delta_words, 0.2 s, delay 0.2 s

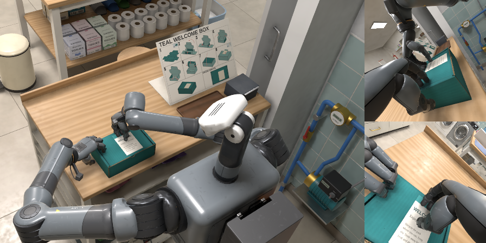R -108 1262 1081, 15 97 -21, -61 26 75, 27, tips 17 26 123, 26 69 125, 6 70 125, -14 68 121. L -196 1281 988, 26 90 36, -50 44 -74, 40, tips 17 -18 123, 26 -75 125, 6 -75 125, -15 -75 121. Base. Camera 1357, 8 73 68, 99 -10 0

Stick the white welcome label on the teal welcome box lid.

R right 21 up 40 away 9 tipaway 6 tipleft 4 open 1t500500500i500500500m500498499r500500499 L left 6 up 24 near 5 tipnear 1 close 1t500500500i500500500m500503500r500500500 B500500500
